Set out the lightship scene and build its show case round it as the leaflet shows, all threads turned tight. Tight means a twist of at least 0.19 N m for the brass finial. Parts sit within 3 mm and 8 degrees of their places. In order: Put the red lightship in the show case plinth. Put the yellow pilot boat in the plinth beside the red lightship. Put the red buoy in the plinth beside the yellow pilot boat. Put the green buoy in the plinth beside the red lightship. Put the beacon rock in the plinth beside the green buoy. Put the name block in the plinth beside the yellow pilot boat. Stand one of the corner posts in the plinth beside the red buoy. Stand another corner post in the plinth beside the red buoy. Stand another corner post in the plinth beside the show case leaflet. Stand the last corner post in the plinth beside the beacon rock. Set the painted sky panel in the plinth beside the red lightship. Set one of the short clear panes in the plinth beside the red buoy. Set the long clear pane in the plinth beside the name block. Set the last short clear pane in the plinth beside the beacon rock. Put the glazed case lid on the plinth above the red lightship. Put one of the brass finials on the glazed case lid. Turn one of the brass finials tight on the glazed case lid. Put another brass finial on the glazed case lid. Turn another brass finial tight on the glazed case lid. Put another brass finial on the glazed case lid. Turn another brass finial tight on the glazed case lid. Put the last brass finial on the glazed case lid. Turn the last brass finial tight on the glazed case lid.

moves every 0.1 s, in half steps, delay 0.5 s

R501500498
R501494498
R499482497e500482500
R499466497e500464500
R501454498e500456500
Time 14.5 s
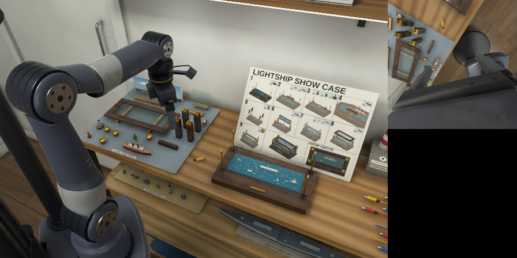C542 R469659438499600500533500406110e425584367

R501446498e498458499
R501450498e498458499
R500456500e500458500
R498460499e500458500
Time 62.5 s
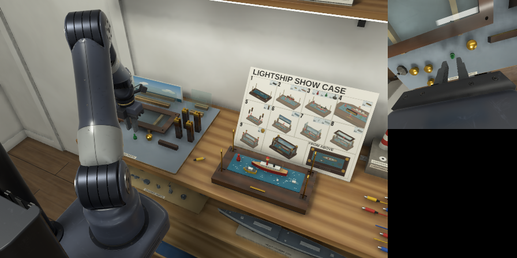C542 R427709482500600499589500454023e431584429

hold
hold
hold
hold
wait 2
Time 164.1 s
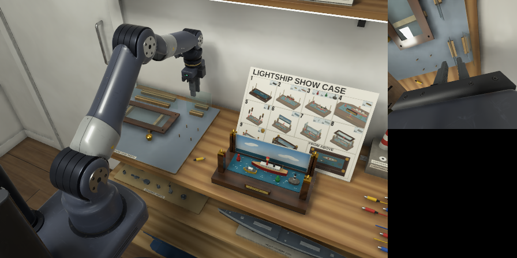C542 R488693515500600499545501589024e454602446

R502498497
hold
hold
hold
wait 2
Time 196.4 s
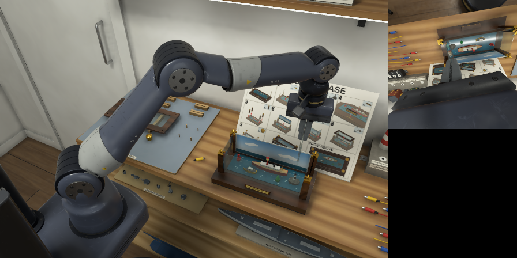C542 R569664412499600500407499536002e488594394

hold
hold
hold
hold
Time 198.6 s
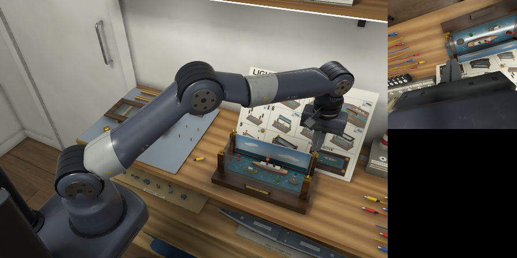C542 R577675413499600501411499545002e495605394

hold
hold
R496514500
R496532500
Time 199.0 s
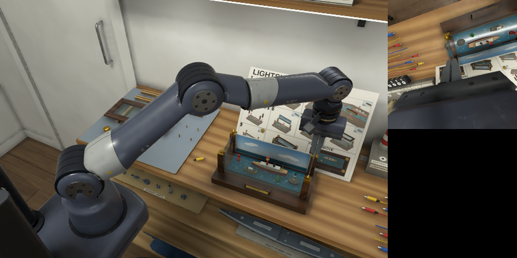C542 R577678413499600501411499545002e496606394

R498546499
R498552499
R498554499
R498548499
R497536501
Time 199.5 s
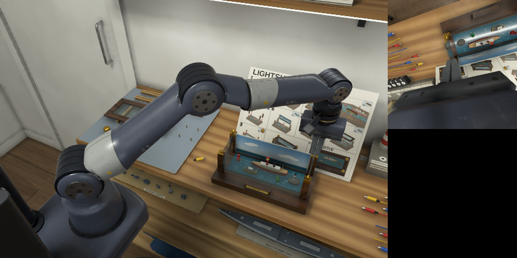C542 R577680413499600501411499545002e496606394

R497524501
R498518499
R498514499
hold
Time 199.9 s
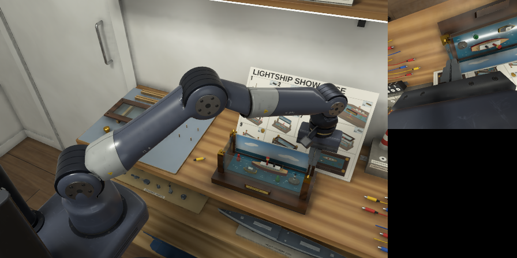C542 R577692412499600501411499545002e498609395

hold
R498504499500500500510
hold
hold
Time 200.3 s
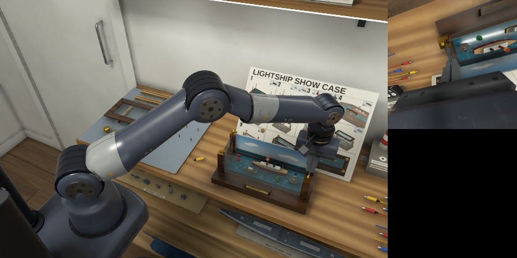C542 R577698413499600501411499545002e499612395

R497496501
R497486501
R498472499
R496448500
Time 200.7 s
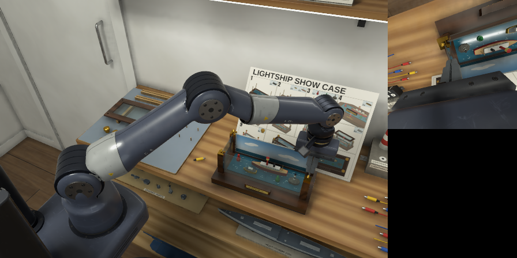C542 R577699412499600501411499545006e499612395

R495424502
R480416511500494500500
R452428528500486500500
R425456543500480500503
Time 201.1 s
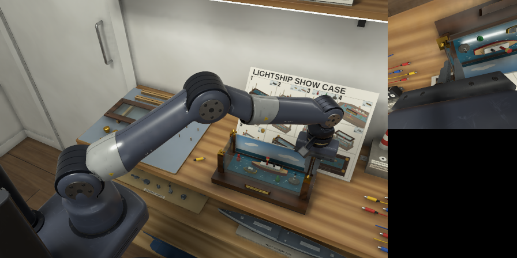C542 R577699413499600501411499545012e499612395

R410488553500474500500
R400510558499470502504
R396516563499470502500
R394514562500470500500
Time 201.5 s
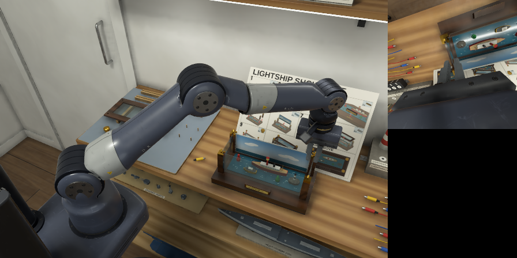C542 R575684414500600501410499543012e495605395

R393516563500468500500
R393516563502468501504
R393516563502470501500
R396516563500470500500
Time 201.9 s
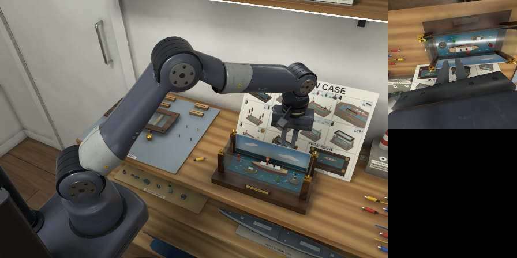C542 R557681424500600500403499525018e483590399

R395516564500468500500
R394516562501468503504
R394516562501468503500
R396516563502470501500
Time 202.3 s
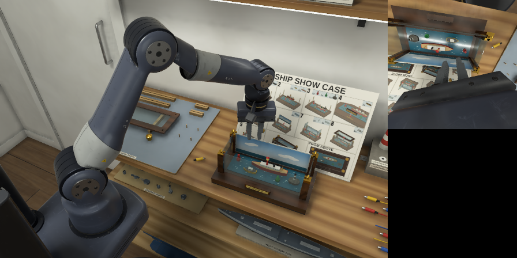C542 R533684438500600500400500502022e470581405

R396516563502470501500
R396516563500470500504
R396518563500470500500
R394518562502468501500
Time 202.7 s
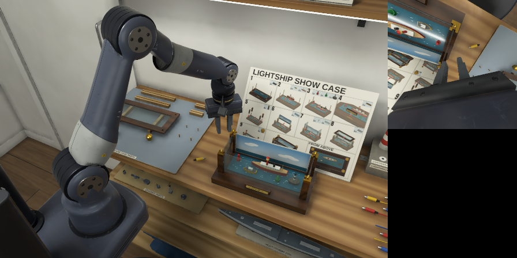C542 R510688452500600500402500478026e459577410

R396516563501468503500
R396516563501470503504
R396516563502470501500
R396518563502470501500
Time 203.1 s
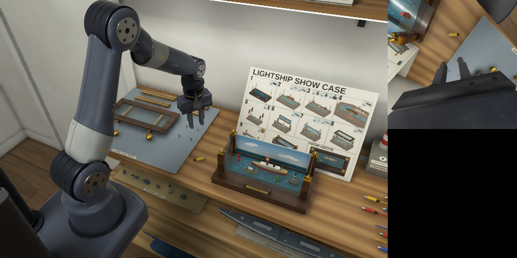C542 R487692466500600500410500456030e449575417

R395518564502470501500
R398516562500470500504
R402514559500470500500
R416514551501474503500
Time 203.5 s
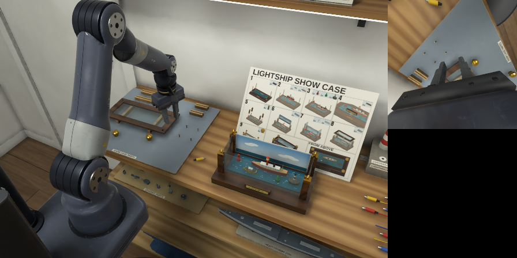C542 R466695478500600499422500438033e440577425

R434512539501480503500
R457516526502488501500
R479522513502494501500
R494520503
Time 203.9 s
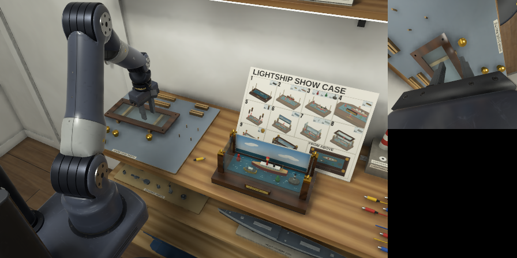C542 R440700493500600500440500420038e429581434

R500510500
hold
hold
hold
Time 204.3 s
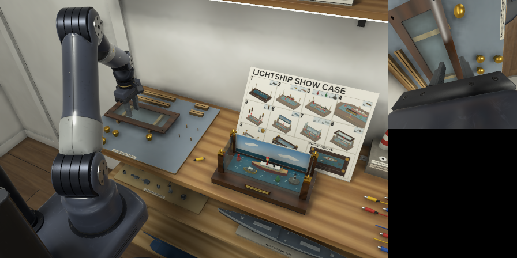C542 R425703502500600499453500412038e422586441

hold
hold
R503498495
R505498496
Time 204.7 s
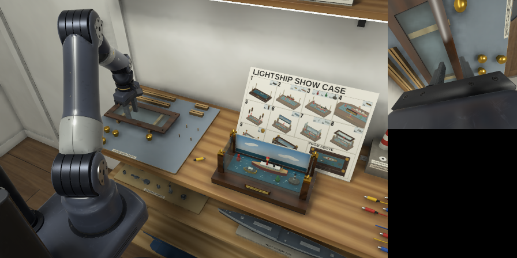C542 R424707502500600500454500411038e422588443

hold
hold
hold
hold
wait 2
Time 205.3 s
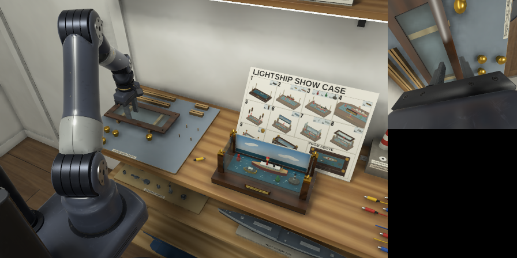C542 R424706502500600500454500411038e422588442

R500510496
R499522493
R498528495
R499528497
R502526497
R502520497
R501510498
hold
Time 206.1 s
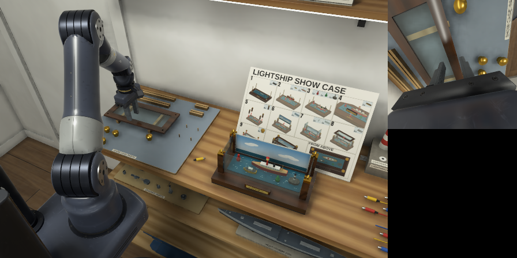C542 R424709502500600500454500411038e422589444

hold
R501500498500500500463
hold
hold
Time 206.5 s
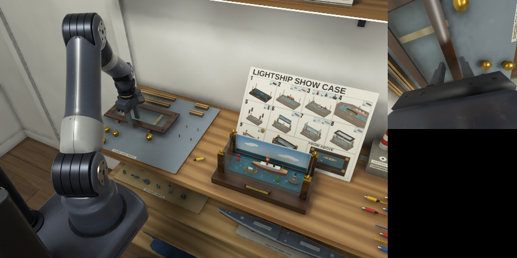C542 R424715502500600500454500411038e422592446

R500500496
hold
hold
R501482498
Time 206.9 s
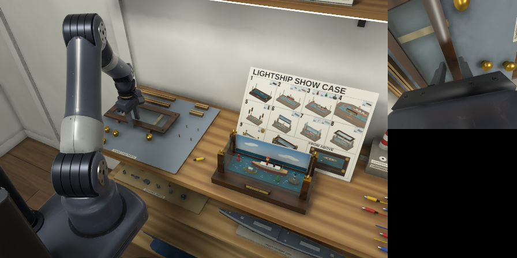C542 R424715502500600500454500411030e422592447

R502462497
R502432497
R506412494
R523404479
R543414460
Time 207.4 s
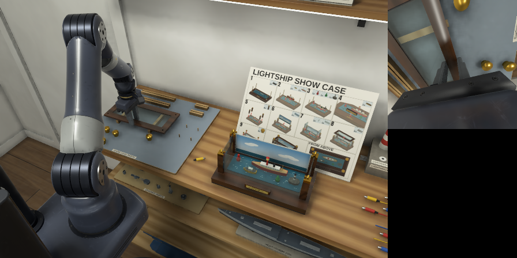C542 R424715501500600499454499411026e422592447

R563438441
R578466427
R588482419
R593486417
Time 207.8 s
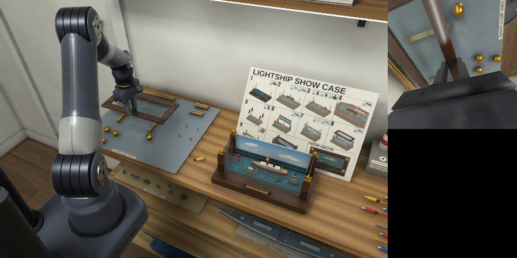C542 R425700501499600500454499411026e422585440

R591488416
R591490416
R591488416
R593488417499498497500
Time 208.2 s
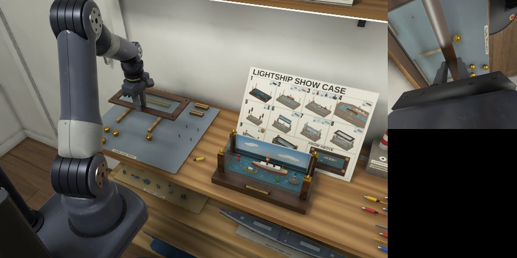C542 R440689488499600500454499411026e427575426

R594488415
R592488414498500499500
R592488414
R593490417
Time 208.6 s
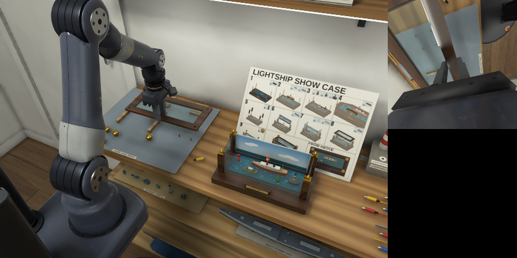C542 R460686470499600500454500411026e435570415

R595490418
R596490419
R598488424
R603488432
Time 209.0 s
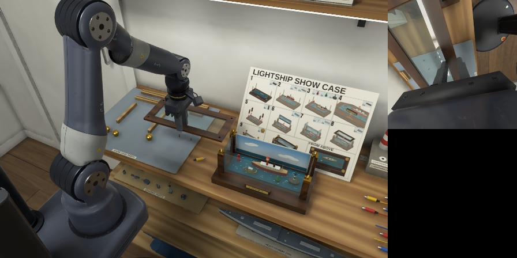C542 R480684452499600500455499411026e440568405

R608490439
R611490446
R606490454
R598492461
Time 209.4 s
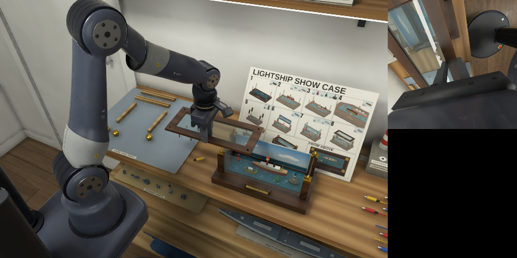C542 R501682434499600500455499411026e447568399

R579504471
R556520479
R529530489
R509530496
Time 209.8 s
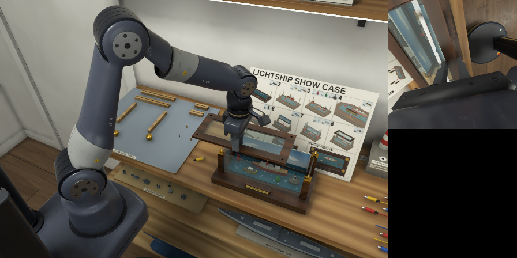C542 R525680422499600500455499411026e459572395

R500518500
hold
hold
hold
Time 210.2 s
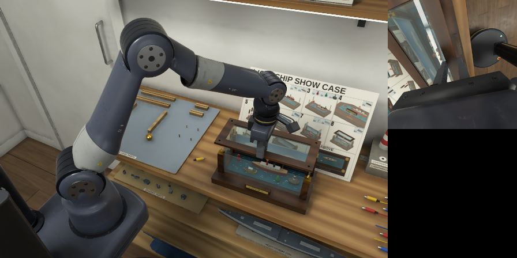C542 R540682416499600500455499411026e471579394

hold
hold
R497498501
hold
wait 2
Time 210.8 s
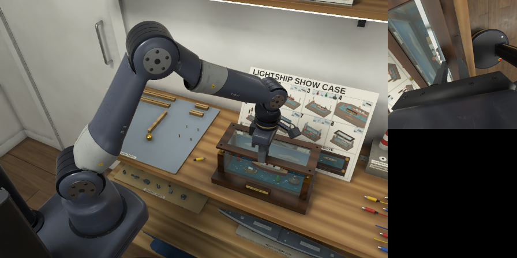C542 R540686416499600500455499411026e473581395

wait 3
R498502499
R500508500503502499500
R500512500
R498512499
R498512499500498500500
R498510499
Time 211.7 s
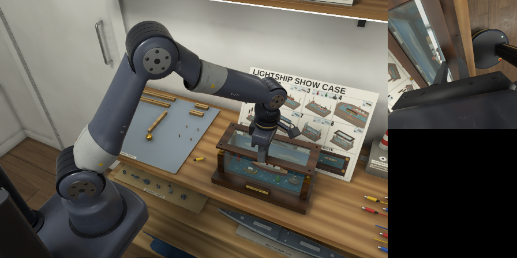C542 R540686416500600500455499411026e473581395

R500506500
hold
R498498499
hold
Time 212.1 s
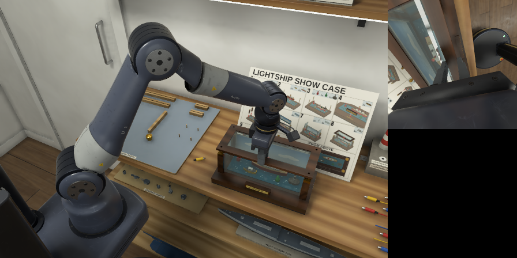C542 R540689416500600500454500411026e474582395

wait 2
R498502499
R498508499
R500512500
R500510500
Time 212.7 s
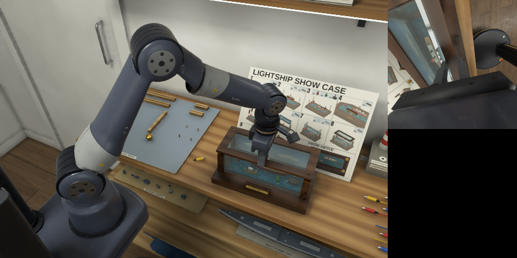C542 R540690416499600500455500411026e475582395

R498506499
hold
hold
R498502499500500500510
hold
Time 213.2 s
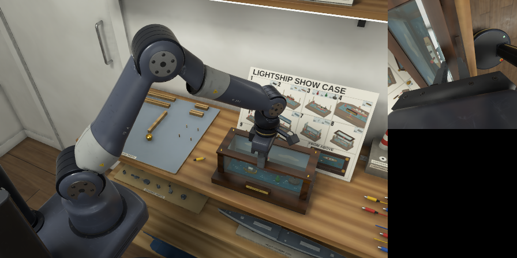C542 R541692416499600500455500411026e476583396

hold
hold
R498492499
R498476499
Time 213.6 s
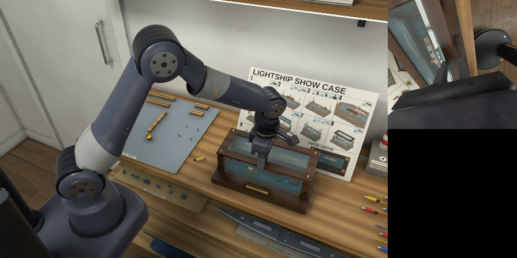C542 R541693416500600501455500411026e476583396

R494456503500498500500
R479444509500494500500
R458456518500486500500
R436482528500476500500
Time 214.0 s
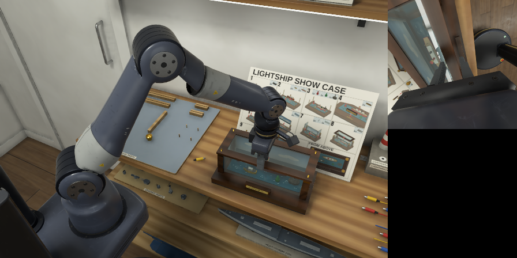C542 R541693416500600501455500411035e476583396

R414506539500468500500
R396516545500462500500
R387518549500460500500
R385520550500460500500
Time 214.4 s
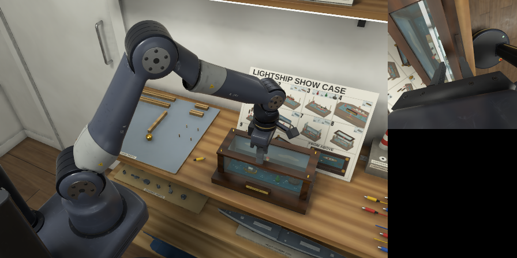C542 R539685417500600501456500410036e471580395

R385520550499458502503
R387520549499458502500
R386520548502458501500
R385518550502458501500
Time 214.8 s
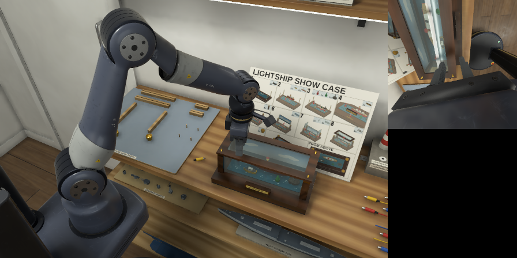C542 R521684425500600500478500402036e460573397

R386520551500460500500
R386520551502460501500
R386520551501458503500
R386520551501458503500
